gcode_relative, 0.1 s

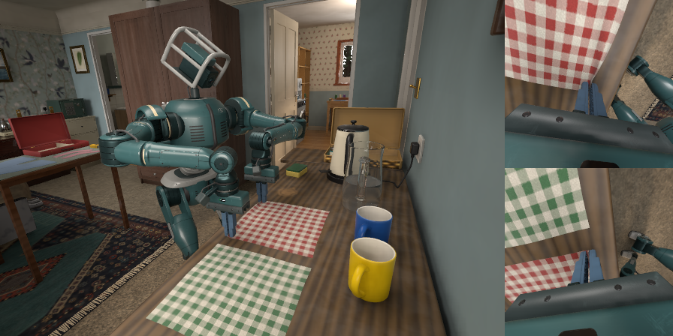R 543 -215 13, 2 0 -100, -91 -42 -1, 5. L 451 -8 13, 0 0 -100, -91 -42 -1, 5. Base. Camera 1073 -568 413, -73 61 -32, 65 76 -4

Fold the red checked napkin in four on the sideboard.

T1 G91 G1 X1.4 Y0.2 Z0.0 A0.0 B0.0 C0.0 S0.1
T2 G91 G1 X1.3 Y0.6 Z0.0 A0.0 B0.2 C0.0 S0.0
